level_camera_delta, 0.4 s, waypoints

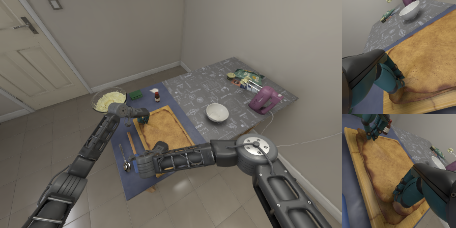R -61 664 208, 0 100 0, 38 0 92, 0, tips 14 36 123, 21 46 124, 4 47 125, -13 47 122. L -164 665 410, 1 100 0, -80 1 -60, 0, tips 16 -36 123, 21 -48 125, 4 -45 125, -13 -46 122. Base. Camera 1490, 0 82 58, 100 0 0

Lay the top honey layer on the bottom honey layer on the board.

R495511498500500500500t506537479i497476486m501487492r500501500 L495511498500500500500t506462479i496526485m501511493r500500500 B500500500
